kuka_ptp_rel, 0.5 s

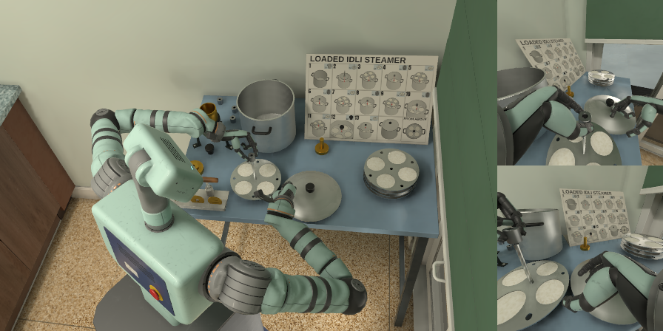R joints 46 40 -62 123 28 -72 134, 436 16 74, 11 70 -71, 99 -13 2, 29, tips 13 11 104, 13 67 105, 5 37 63. L joints 43 72 -44 123 82 -39 72, 450 130 153, -14 -69 -71, -98 20 0, 9, tips 13 -24 105, 13 -53 105, 6 -38 56. Torso joints 250. Base. Camera -213 -672 1412, 39 49 -78, 67 -73 -12

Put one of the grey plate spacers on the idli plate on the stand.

L: PTP_REL {A1 -6.11, A2 -5.58, A3 -2.89, A4 -5.28, A5 -7.18, A6 5.21, A7 -6.30}
L: GRIP(0.0)
